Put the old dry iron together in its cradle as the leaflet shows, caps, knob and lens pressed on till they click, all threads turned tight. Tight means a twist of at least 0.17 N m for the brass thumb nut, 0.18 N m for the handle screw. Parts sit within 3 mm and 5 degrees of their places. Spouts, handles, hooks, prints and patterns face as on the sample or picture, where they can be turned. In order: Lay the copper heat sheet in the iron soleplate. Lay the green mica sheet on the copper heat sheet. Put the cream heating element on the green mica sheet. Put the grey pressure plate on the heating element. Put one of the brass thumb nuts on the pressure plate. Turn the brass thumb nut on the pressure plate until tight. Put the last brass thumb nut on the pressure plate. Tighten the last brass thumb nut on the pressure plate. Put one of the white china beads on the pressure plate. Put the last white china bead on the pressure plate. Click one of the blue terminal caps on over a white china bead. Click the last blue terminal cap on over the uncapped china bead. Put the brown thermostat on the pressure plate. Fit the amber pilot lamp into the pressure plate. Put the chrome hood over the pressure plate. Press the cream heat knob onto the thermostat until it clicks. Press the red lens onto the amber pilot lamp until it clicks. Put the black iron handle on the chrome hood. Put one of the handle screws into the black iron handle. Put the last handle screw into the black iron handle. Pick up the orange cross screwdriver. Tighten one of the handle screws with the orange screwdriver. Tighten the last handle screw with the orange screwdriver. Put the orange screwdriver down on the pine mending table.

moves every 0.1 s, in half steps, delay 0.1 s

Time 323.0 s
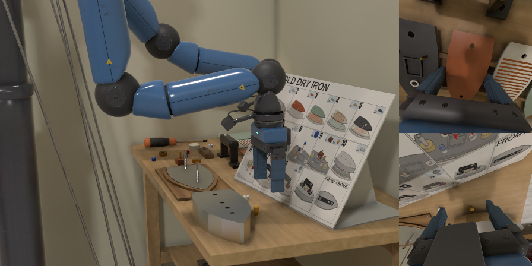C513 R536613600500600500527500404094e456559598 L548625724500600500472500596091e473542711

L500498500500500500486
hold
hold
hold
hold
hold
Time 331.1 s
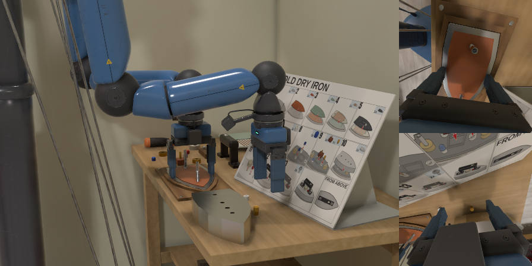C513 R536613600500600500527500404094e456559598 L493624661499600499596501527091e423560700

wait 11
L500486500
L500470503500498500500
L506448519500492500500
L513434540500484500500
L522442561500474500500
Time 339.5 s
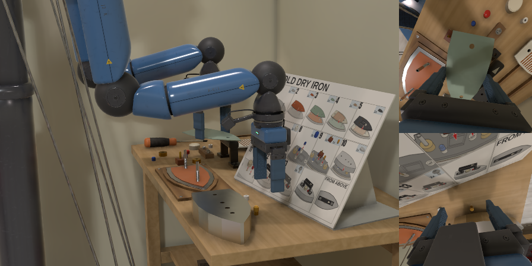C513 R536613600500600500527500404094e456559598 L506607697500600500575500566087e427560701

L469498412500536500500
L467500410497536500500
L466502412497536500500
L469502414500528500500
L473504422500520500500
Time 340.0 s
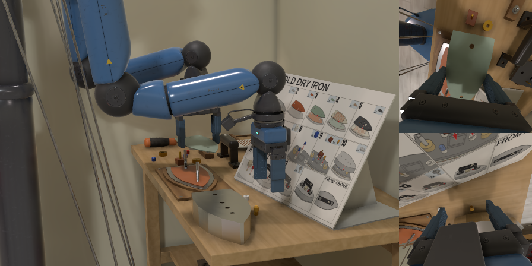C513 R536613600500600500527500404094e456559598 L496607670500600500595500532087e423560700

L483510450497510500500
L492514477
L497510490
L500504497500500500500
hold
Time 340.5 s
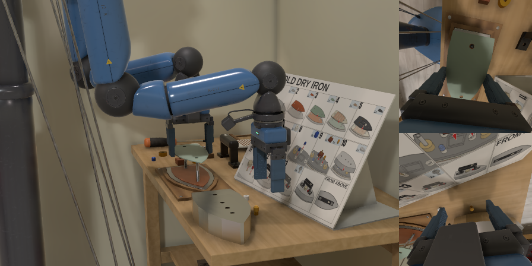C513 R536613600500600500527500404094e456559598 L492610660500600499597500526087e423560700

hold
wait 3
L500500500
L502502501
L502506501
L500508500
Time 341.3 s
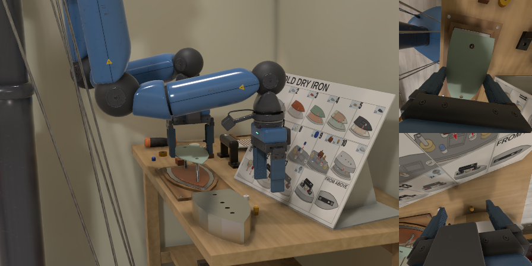C513 R536613600500600500527500404094e456559598 L493610661500600499597500526087e423560700

L498506499
L498506499
L500506500
L500506500
hold
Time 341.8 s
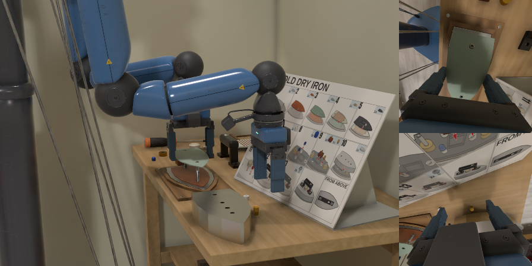C513 R536613600500600500527500404094e456559598 L492613660500600499597500526087e423560700

hold
hold
L500504500
L500512500
L499522502
L499530502
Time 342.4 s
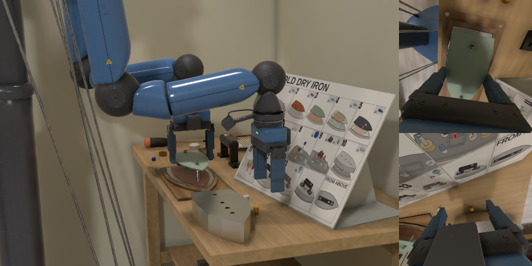C513 R536613600500600500527500404094e456559598 L492615660500600499597500526087e423560700

L500532500
L500530500
L498524499
L498514499500500500510
L500506500500500500504
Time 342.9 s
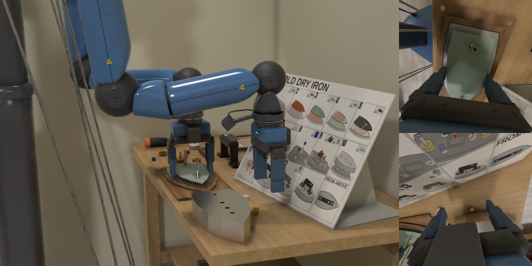C513 R536613600500600500527500404094e456559598 L492623660500600500597500526087e423560700

hold
hold
hold
hold
hold
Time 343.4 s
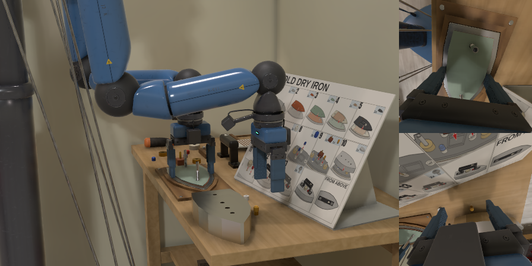C513 R536613600500600500527500404094e456559598 L492623661500600500597500526091e423560700

hold
L500486500
L500470503500498500500
L508450516500490500500
L516438532500482500500
L527442548500474500500
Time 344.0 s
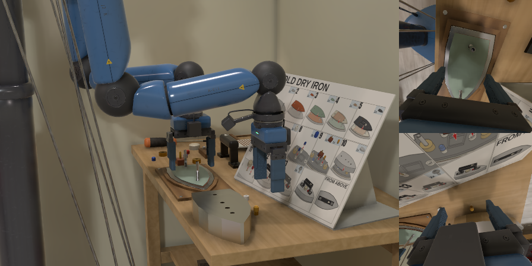C513 R536613600500600500527500404094e456559598 L493617662500600499596500529091e423560700

L533458560500466500500
L537472568502464501500
L539480572502464501500
L539488572500464500500
L538492573500462500500
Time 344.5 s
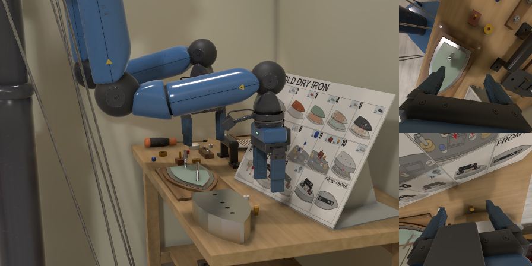C513 R536613600500600500527500404094e456559598 L502606679500600499582501557091e426560700

L538494573503464500500
L539496574503464500500
L540496573500464500500
L539496572500464500500
L539496572503464500500
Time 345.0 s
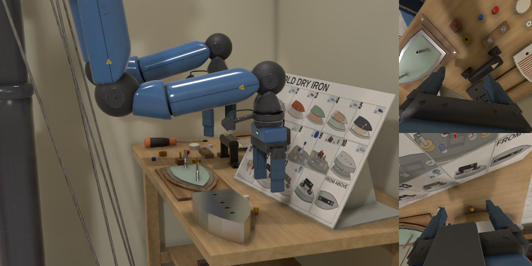C513 R536613600500600500527500404094e456559598 L513604699500600499557501582091e434559701

L539496574503464500500
L539496574501464498500
L539496572500464500500
L539496572500464500500
L539498572501464498500
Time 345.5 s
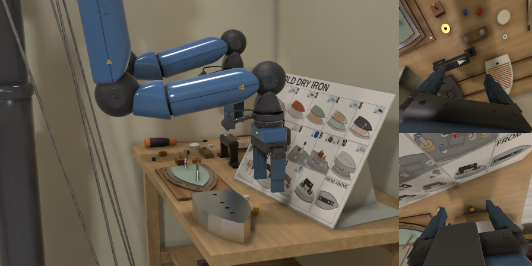C513 R536613600500600500527500404094e456559598 L525603721500600499522501598091e448555708

L539502572503464500500
L539508572502464501500
L538518569500464500500
L538528563501464498500
L535546554501470498500
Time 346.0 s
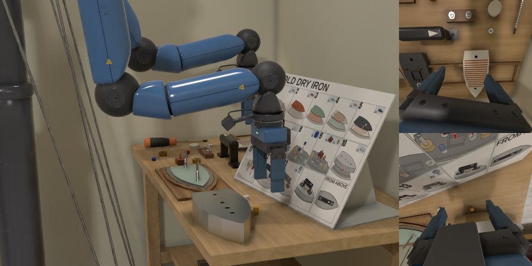C513 R536613600500600500527500404094e456559598 L535606739500600499491501600091e459550715

L529558542500478500500
L518550523500486500500
L510532507
L503516500
hold
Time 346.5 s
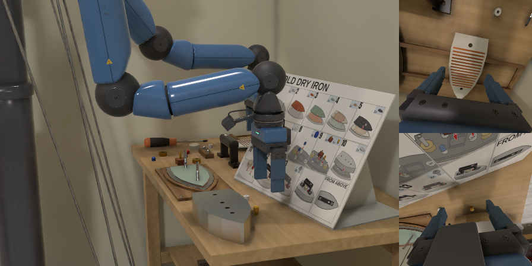C513 R536613600500600500527500404094e456559598 L541618749499600499472501596091e468543721

hold
hold
hold
hold
hold
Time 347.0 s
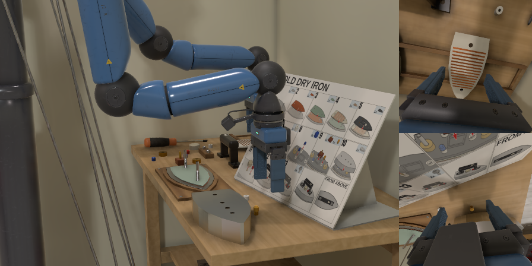C513 R536613600500600500527500404094e456559598 L541619749500600500473500596091e468543721

hold
hold
L498498499
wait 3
L500504500
L500512497
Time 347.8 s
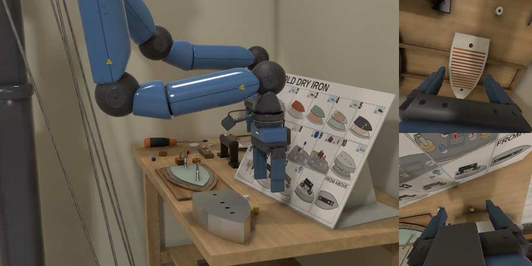C513 R536613600500600500527500404094e456559598 L541619749500600500473500596091e468544721

L500520497
L498526499
L500522500
L500514500
hold
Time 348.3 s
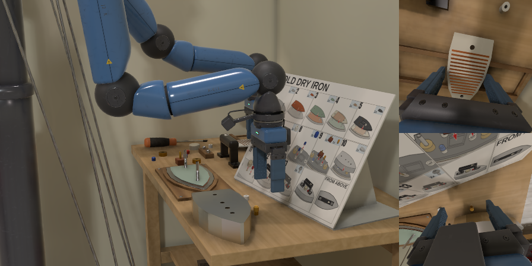C513 R536613600500600500527500404094e456559598 L541624748500600500472500596091e469543721

hold
hold
L498506499498500499486
hold
hold
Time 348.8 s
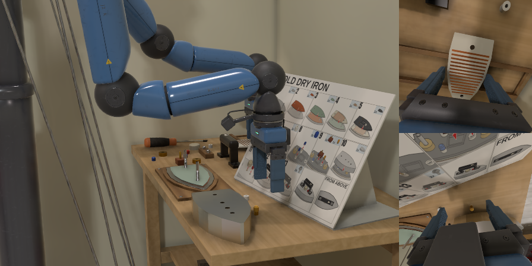C513 R536613600500600500527500404094e456559598 L541624748500600501472499596091e469543721

hold
L499508502
hold
hold
hold
L498500499
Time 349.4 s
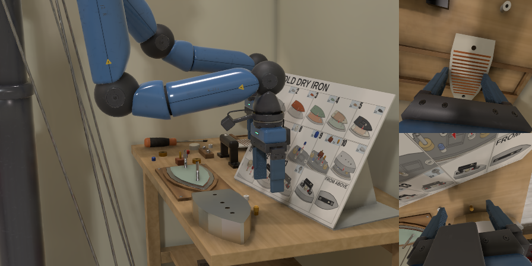C513 R536613600500600500527500404094e456559598 L541624748500600501472500596077e470543721

L498496499499500502517
L502492504
L504490508498498499500
L501494506
hold
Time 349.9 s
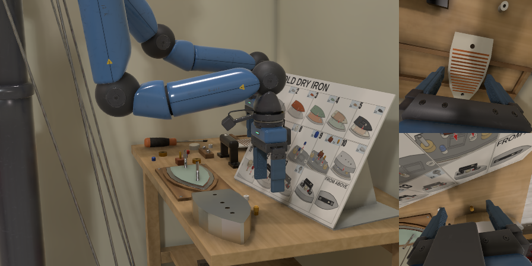C513 R536613600500600500527500404094e456560598 L541622749500600500471500596094e470542721

hold
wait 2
L499500502
L499504502
L497508500
L500508500
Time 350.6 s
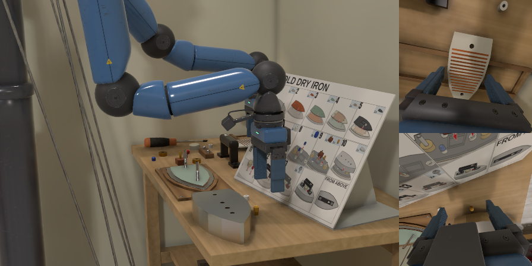C513 R536613600500600500527500404094e456559598 L541623749500600499472500596094e470542721

L500508500
L500504500
L498502499
L498500499500500500483
L500500500
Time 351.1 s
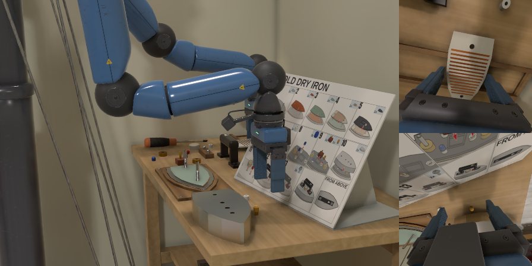C513 R536613600500600500527500404094e456559598 L541625749500600499472500596094e470542722

hold
hold
hold
hold
L498486499
L498468499
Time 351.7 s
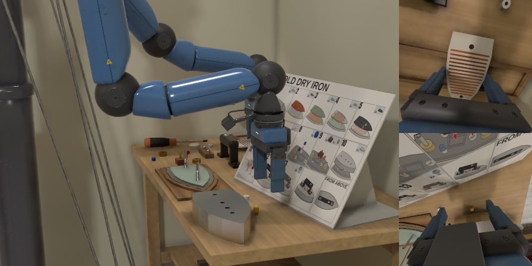C513 R536613600500600500527500404094e456559598 L541625749500600500472500596087e470542722

L496442492500508500500
L490422483500518500500
L481422468500526500500
L475432454500534500500
L467446440502536501500
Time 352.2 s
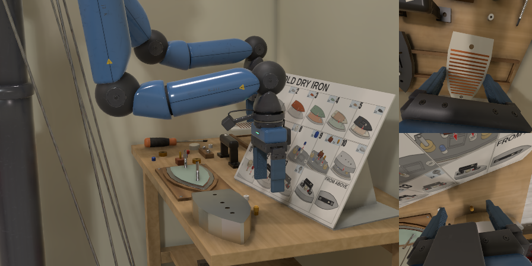C513 R536613600500600500527500404094e456559598 L539609746501600500483500599087e464547718

L463460432500538503500
L458474429499538502500
L458482426499538502500
L458488423499538502500
L458494423500536500500
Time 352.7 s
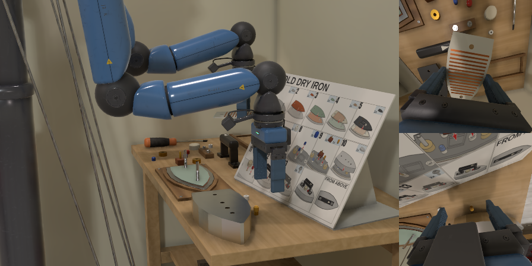C513 R536613600500600500527500404094e456559598 L529599727500600500519500598087e452554709

L458496423500536500500
L458496423499538502500
L457496425499538502500
L457496425499536502500
L458494423499536502500
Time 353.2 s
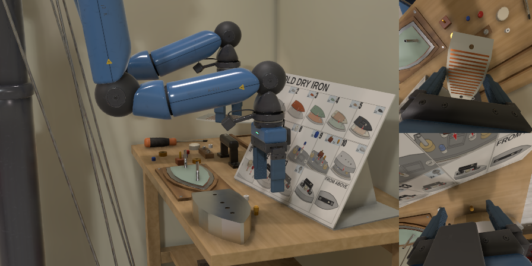C513 R536613600500600500527500404094e456559598 L517597706500600501553500585087e440558703

L458494423498538499500
L459496424498538499500
L458498426499536502500
L458498423499536502500
L458502423500536500500
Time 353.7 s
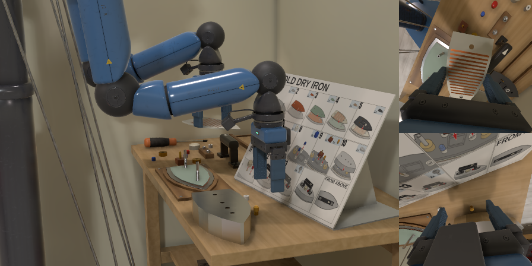C513 R536613600500600500527500404094e456559598 L504596682500600500581500558087e429559699

L458510426500536500500
L460518427499536502500
L464536435499530502500
L471552448497524500500
L484548471497514500500
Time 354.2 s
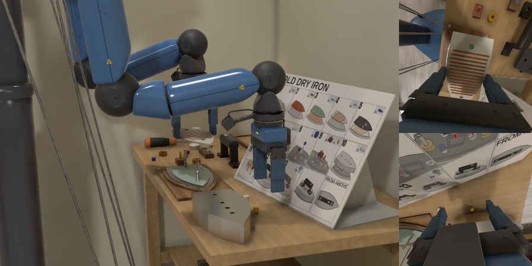C513 R536613600500600500527500404094e456559598 L494601664500600501595500532087e425560699

L496536489
L501518498
hold
L500500500
hold
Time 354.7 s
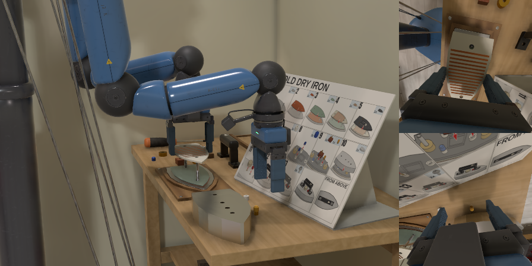C513 R536613600500600500527500404094e456559598 L492609660499600500597501526087e423560700

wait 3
L502500501
L502502501
L500504503
L499504502
L500506500
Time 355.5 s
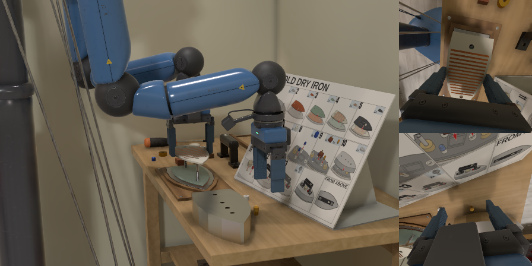C513 R536613600500600500527500404094e456559598 L492610661499600500597501526087e423560700

L500506500
L500506500
L500506500
hold
hold
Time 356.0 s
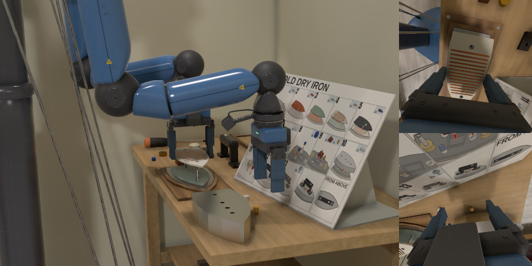C513 R536613600500600500527500404094e456559598 L492612661499600500597501526087e423560700

hold
L498504499
L498512499
L499522502
L499530502
L500534500
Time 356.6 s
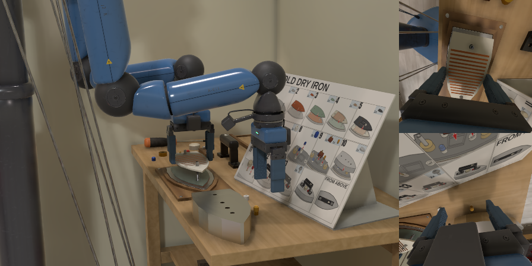C513 R536613600500600500527500404094e456559598 L492615661499600500597501526087e423560700

L500534500
L500524500500500500500
L500514500500500500510
L500506500500500500504
hold
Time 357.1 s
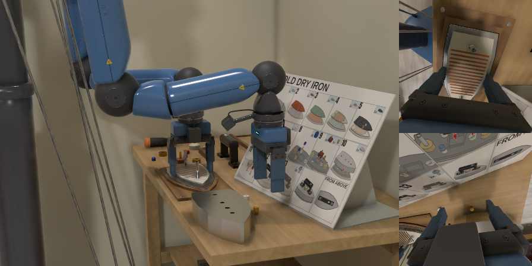C513 R536613600500600500527500404094e456559598 L492622661499600500597501526087e423560700

hold
hold
hold
L500486500
L499470502500498500500
L503456510500492500500
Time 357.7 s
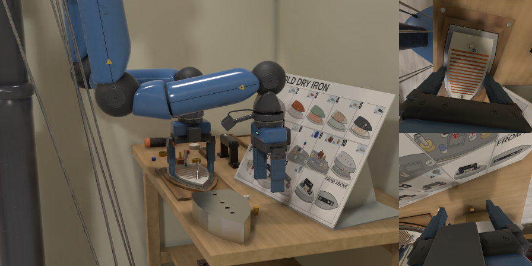C513 R536613600500600500527500404094e456559598 L492621661499600500597501526091e423560700

L509448522500486500500
L526456539500476500500
L542472554502468501500
L551478558502464501500
L555478556500464500500
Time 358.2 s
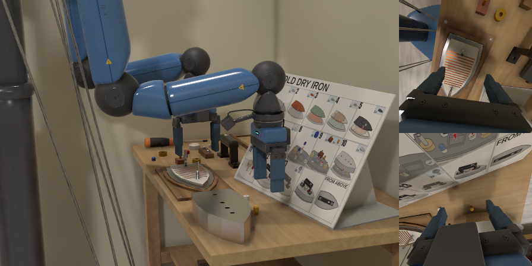C513 R536613600500600500527500404094e456559598 L498610669499600500590501543091e425560700

L556478555500464500500
L556478555501462498503
L556476555501462498500
L556476555501464498500
L556478555503464500500
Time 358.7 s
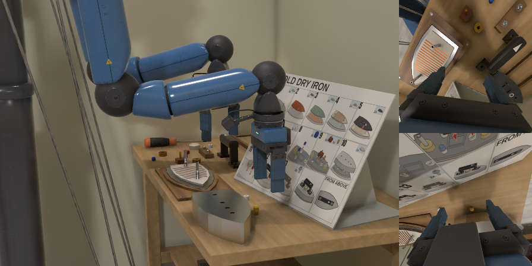C513 R536613600500600500527500404094e456559598 L513604685499600499570501572093e436558699

L556478555502462501500
L556478555500462500500
L558478553501464498500
L559478552501464498500
L559480552501462498500
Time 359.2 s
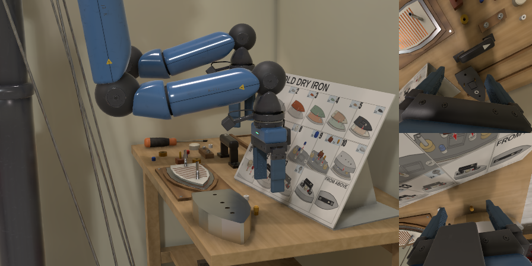C513 R536613600500600500527500404094e456559598 L531597701499600500537501593094e454553702

L564488548500462500500
L567496540500464500500
L561514518501464498500
L552534494501464498500
L534550471501464498500
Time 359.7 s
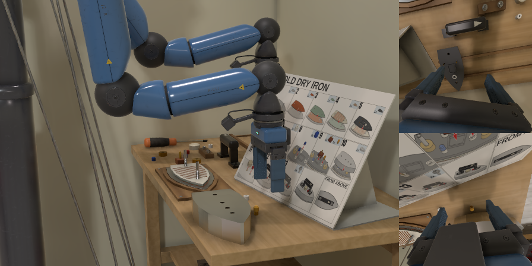C513 R536613600500600500527500404094e456559598 L547597711500600499505501600094e467546705

L519558454501466498500
L513566450500470500500
L515568456500476500500
L515552474501486498500
L512534491
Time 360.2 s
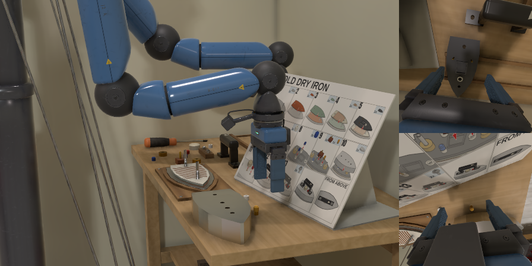C513 R536613600500600500527500404094e456559598 L553613701499600500475500597094e475541701

L506516499498500499500
L502504501498500499500
hold
hold
hold
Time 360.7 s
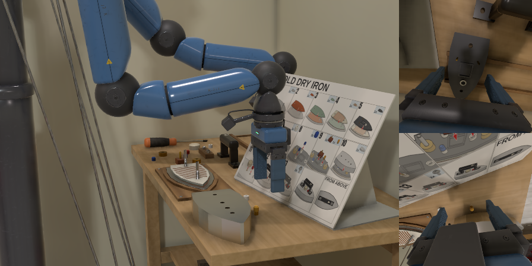C513 R536613600500600500527500404094e456559598 L555618700500600500473500596094e478539701

hold
hold
L500504500
L500510497
L500520497
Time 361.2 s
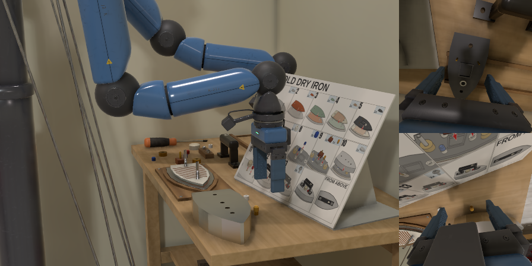C513 R536613600500600500527500404094e456559598 L555619700500600500473500596094e478539701

L500526500
L500522500
L500514500
L500506500
hold
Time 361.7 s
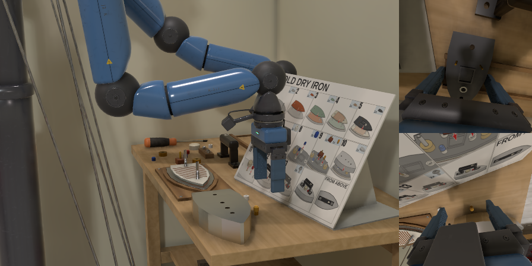C513 R536613600500600500527500404094e456559598 L555624699500600500473500596094e481537701

hold
L498500499500500500483
hold
L500500500
hold
hold
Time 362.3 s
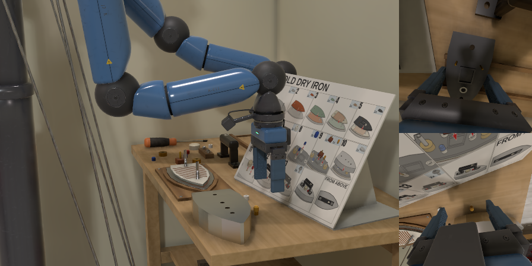C513 R536613600500600500527500404094e456559598 L555624699500600500473500596088e481537701

hold
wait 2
L500486500
L497468500
L491436498500502500500
L478412496500504500500
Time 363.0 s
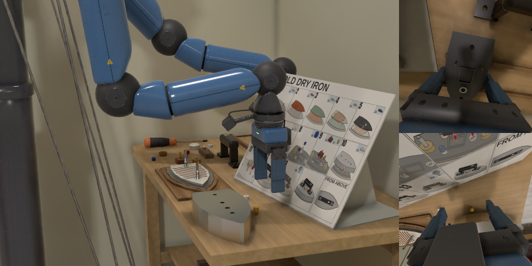C513 R536613600500600500527500404094e456560598 L555620699500600500473500596087e478538701

L460418493500516500500
L444438491500530500500
L438458489500536500500
L440470490500536500500
L437480490500538500500
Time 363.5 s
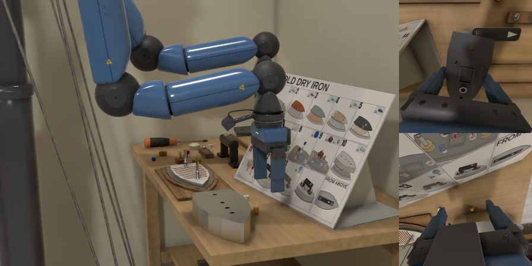C513 R536613600500600500527500404094e456559598 L542604697500600500495500600087e463549700

L436486489500538500500
L434490488500538500500
L434490488500538500500
L435492486502538501500
L436492485502538501500
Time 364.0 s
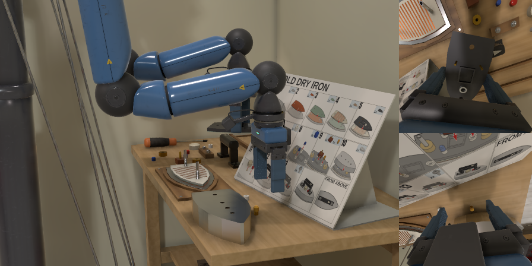C513 R536613600500600500527500404094e456559598 L522601694500600500535500594087e443557700

L438490483499536502500
L437490480499536502500
L444488471500538500500
L453488460500538500500
L460490450500536500500
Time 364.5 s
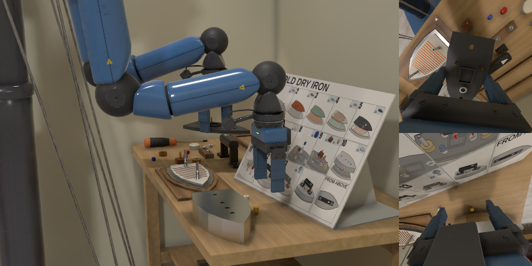C513 R536613600500600500527500404094e456559598 L506599687500600500567500575087e430559700

L466492445500536500500
L469494442500538500500
L470498443499536502500
L469500444499536502500
L469504444500536500500
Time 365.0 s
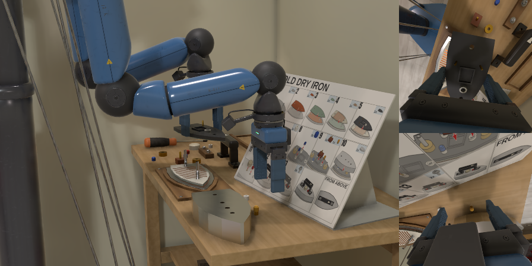C513 R536613600500600500527500404094e456559598 L498600671500600500588500547087e425560700

L471518446500534500500
L474530451500530500500
L483532470500518500500
L494526488
L498514499
